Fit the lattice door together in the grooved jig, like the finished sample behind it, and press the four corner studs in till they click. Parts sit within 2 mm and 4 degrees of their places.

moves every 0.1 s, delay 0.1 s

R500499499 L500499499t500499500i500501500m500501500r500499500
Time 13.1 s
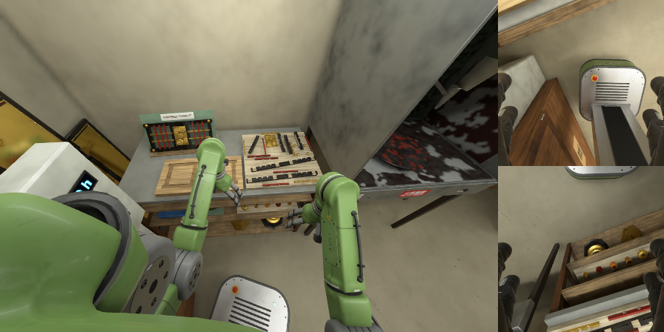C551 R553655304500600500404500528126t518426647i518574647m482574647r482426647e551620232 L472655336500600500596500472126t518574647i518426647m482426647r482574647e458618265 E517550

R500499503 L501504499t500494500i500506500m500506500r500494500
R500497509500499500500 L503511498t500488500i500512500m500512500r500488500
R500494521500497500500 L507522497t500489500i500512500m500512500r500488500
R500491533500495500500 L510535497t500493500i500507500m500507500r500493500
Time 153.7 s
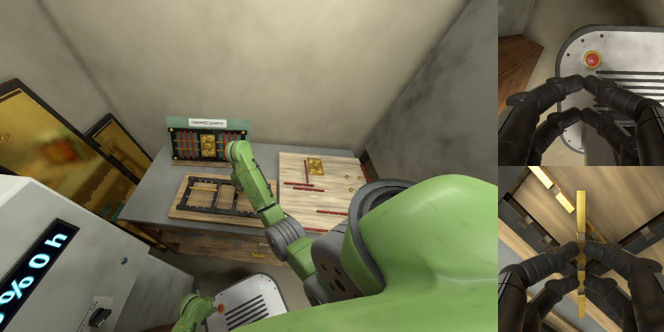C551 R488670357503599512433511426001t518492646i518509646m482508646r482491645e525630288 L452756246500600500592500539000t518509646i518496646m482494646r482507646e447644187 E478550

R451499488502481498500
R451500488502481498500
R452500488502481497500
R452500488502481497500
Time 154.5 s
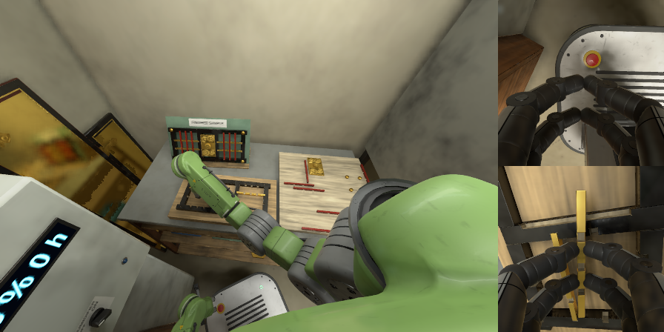C551 R450671348505598518479518404001t518492646i518509646m482508646r482491645e507625290 L452756246500600500592500539000t518509646i518496646m482494646r482507646e448644187 E478550

R480503495501492499500
R491502497501496500500
hold
Rt500525485i500462473r500535477
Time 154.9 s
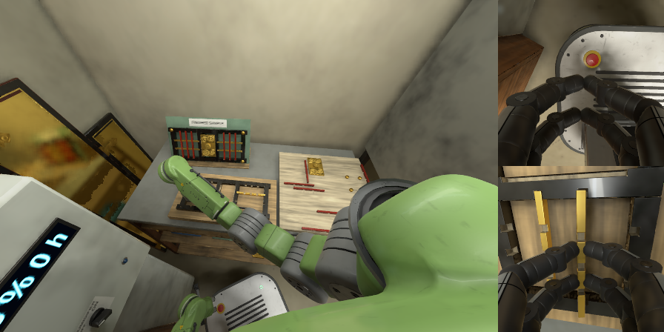C551 R442672346505598519490520403001t518492646i518509646m482508646r482491645e501624290 L452756246500600500592500539000t518509646i518496646m482494646r482507646e448644187 E478550

hold
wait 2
R502499500
hold
hold
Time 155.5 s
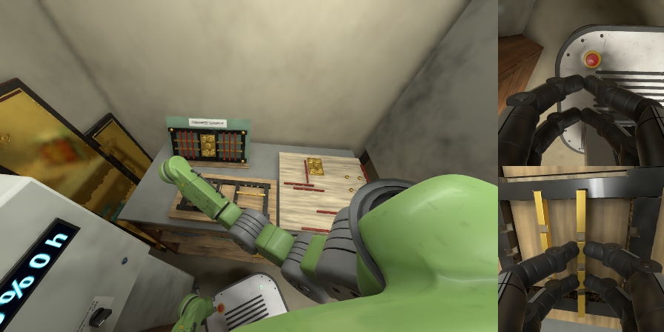C551 R443672346505598519490520403001t518492646i518509646m482508646r482491645e502624290 L452756246500600500592500539000t518509646i518496646m482494646r482507646e448644187 E478550

hold
R502500500500499500500
R502502500500498499500
R502504500
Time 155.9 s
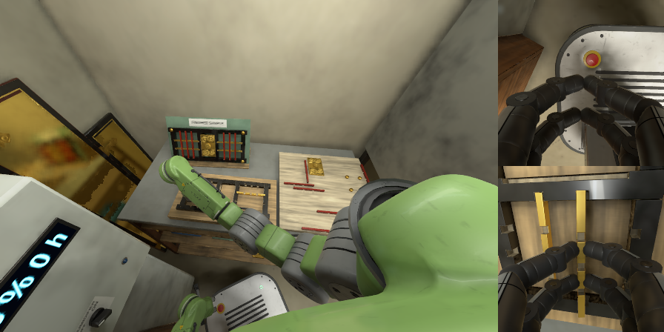C551 R443672346505598519491520402001t518492646i518509646m482508646r482491645e502624290 L452756246500600500592500539000t518509646i518496646m482494646r482507646e448644187 E478550

R500505499500499500500
R499503499
R497501500
R498501499500500502500
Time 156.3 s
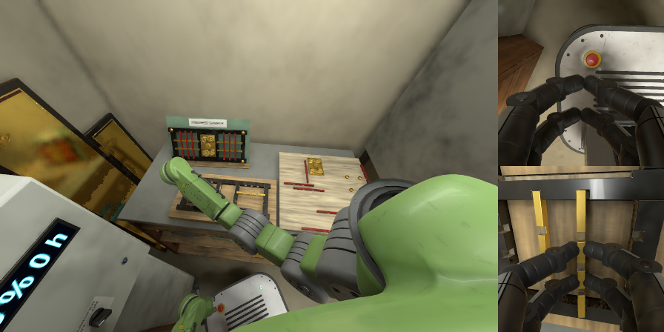C551 R442674347505598519492520402001t518492646i518509646m482508646r482491645e501624290 L452756246500600500592500539000t518509646i518496646m482494646r482507646e448644187 E478550

R499501498500500503500
R499501497
R499501496
R500501498495500501500
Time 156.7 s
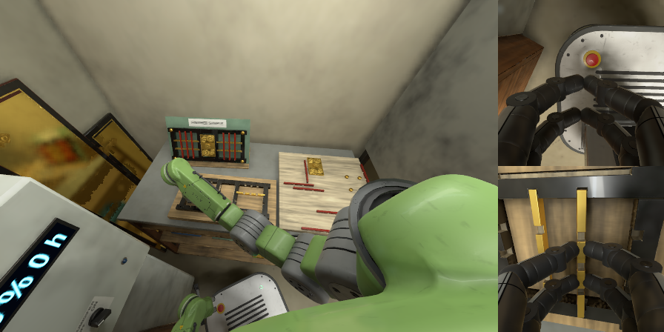C551 R442675346503598520491520402001t518492646i518509646m482508646r482491646e502625290 L452756246500600500592500539000t518509646i518496646m482494646r482507646e447644187 E478550

R500502500489499502500
R501503503486499502500
R502504504487500502500
R502505503491500501500
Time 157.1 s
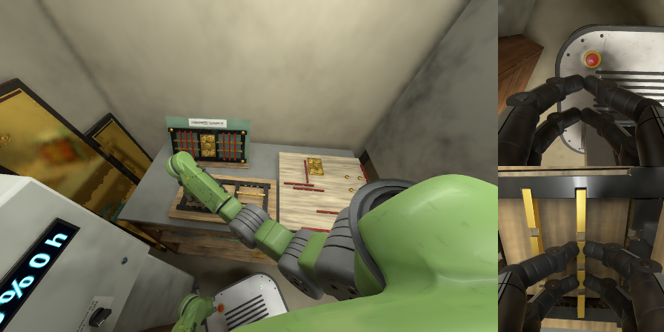C551 R442676346500600503491503400001t518492646i518509646m482508646r482491645e501622296 L452756246500600500592500539000t518509646i518496646m482494646r482507646e447644187 E478550

R501505501
hold
R501501499
hold
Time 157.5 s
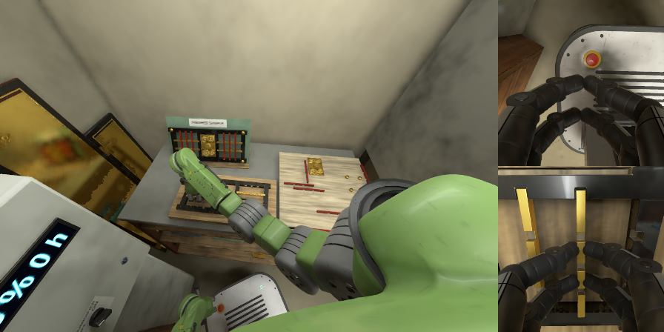C551 R442677347500600500492500400001t518492646i518509646m482508646r482491646e501622297 L452756246500600500592500539000t518509646i518496646m482494646r482507646e448644187 E478550

hold
Rt500513494i500479489m500478489r500519491
Rt500499500i500499500m500499500r500501500
Ri500501500m500501500r500499500
Rt500499500i500501500m500501500r500499500
Rt500499499i500502499m500501499r500499499
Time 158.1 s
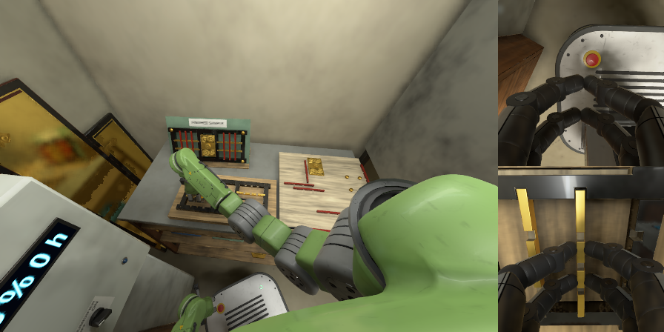C551 R442677347500600500492500400005t518490646i518511647m482510647r482489646e501622297 L452756246500600500592500539000t518509646i518496646m482494646r482507646e448644187 E478550

Rt500498499m500502499r500498499
Rt500495500i500505500m500506500r500496500
Rm500506500r500495501
Ri500503501m500504500r500497501
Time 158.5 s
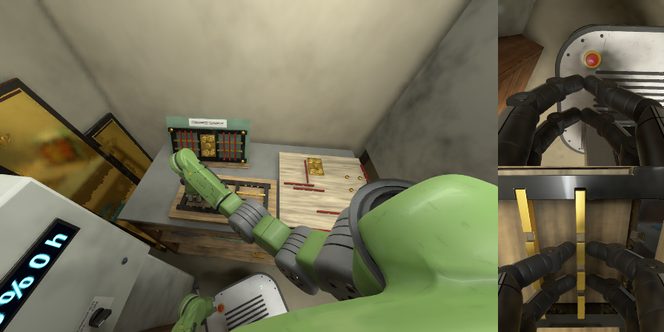C551 R442678347500600500491500400012t518486646i518514646m482514647r482486646e501622297 L452756245500600500592500539000t518509646i518496646m482494646r482507646e448644186 E478550

hold
R501496500
R501489500
R502485499
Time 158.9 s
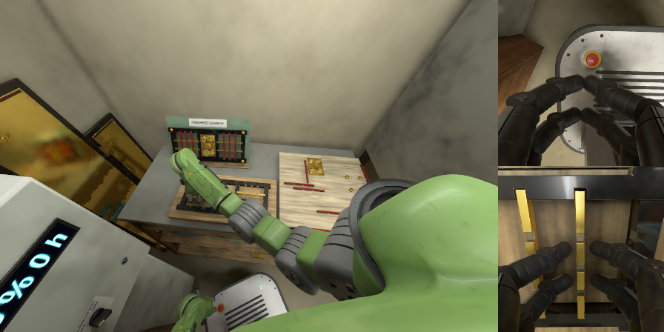C551 R442677347500600500491500400016t518484646i518516647m482516646r482484647e501622297 L452756245500600500592500539000t518509646i518496646m482494646r482507646e448644187 E478550

R503487498
R510489497
R520487496
R522489495
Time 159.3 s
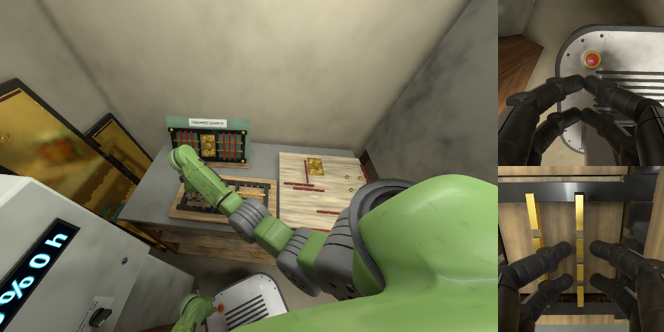C551 R444672346500600500492500400016t518484646i518516647m482516646r482484647e502621296 L452756245500600500592500539000t518509646i518496646m482494646r482507646e448644187 E478550

R513494497
Re501503500
R512499497
R532498492
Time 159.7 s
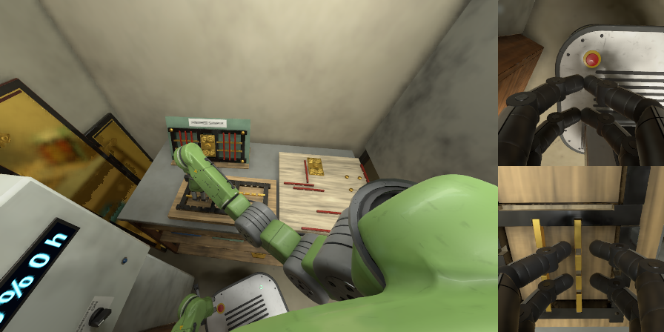C551 R449669345500600500492500400016t518484646i518516647m482516646r482484647e506622294 L452755246500600500592500539000t518509646i518496646m482494646r482507646e447644186 E478550

R549496488
R557497486
R557499486500501499500
R556500487
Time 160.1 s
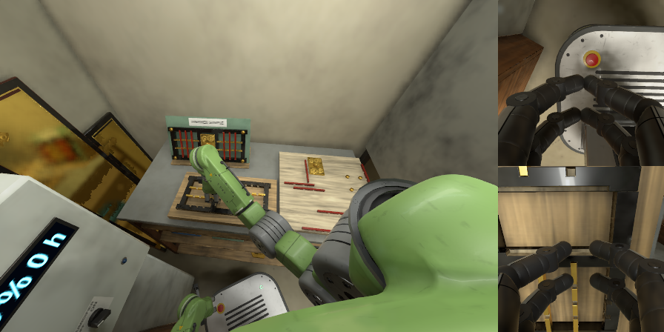C551 R469667341499600500491500400016t518484646i518516647m482516646r482484647e521626284 L452755246500600500592500539000t518509646i518496646m482494646r482507646e447644186 E478550

R555500488
R555501488
R555501492
R555500498
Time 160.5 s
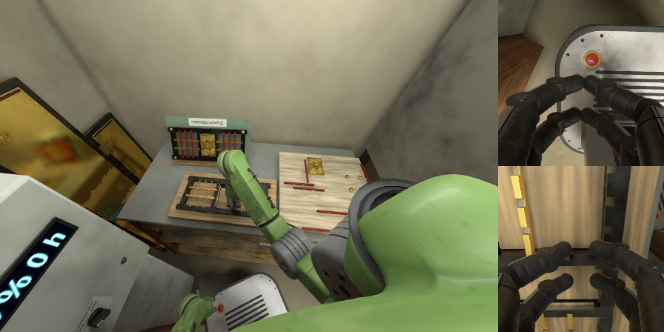C551 R491667336499600501491501400016t518484646i518516647m482516646r482484647e534627273 L452755246500600500592500539000t518509646i518496646m482494646r482507646e448644186 E478550

R555500505
R554501512
R554501516
R554501516500501499500e505500502 Le500499500
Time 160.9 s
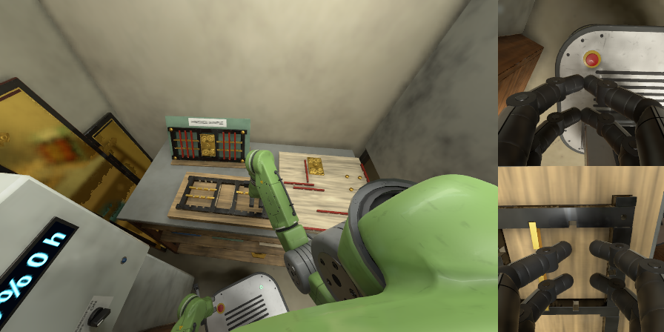C551 R513667339499600500491500400016t518484646i518516647m482516646r482484647e539626270 L452755246500600500592500539000t518509646i518496646m482494646r482507646e447644186 E478550

R555500512e505500502
R556499508e505499501
R557500504
R557500501
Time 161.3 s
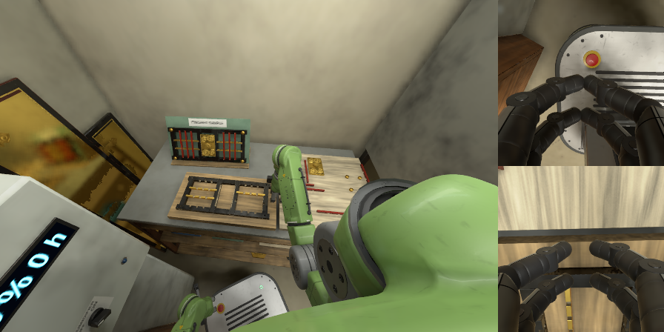C551 R536668344499600500490500401016t518484646i518516647m482516646r482484647e541626270 L452756246500600500592500539000t518509646i518496646m482494646r482507646e447644187 E478550

R556500497
R556500493
R556501489
R555500485e506501500
